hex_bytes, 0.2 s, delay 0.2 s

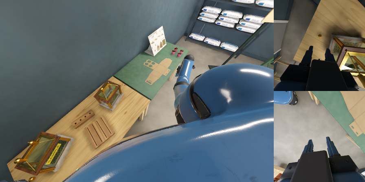R 421 713 615, 0 100 0, -28 0 96, 46. L -788 741 -190, 0 100 -1, 29 1 96, 44. Base. Camera 957, 0 84 54, 100 0 0

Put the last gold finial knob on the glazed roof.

8027F890080080080081A8007FF8FF800800800897800800800
